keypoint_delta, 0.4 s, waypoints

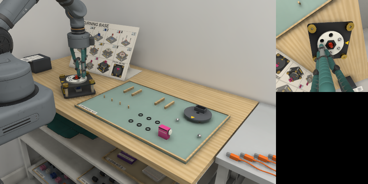R -270 438 1116, 0 100 0, -46 0 -89, 21. Camera 1319, 0 43 90, 100 -1 0

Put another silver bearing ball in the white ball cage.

R502478499502500503497499495
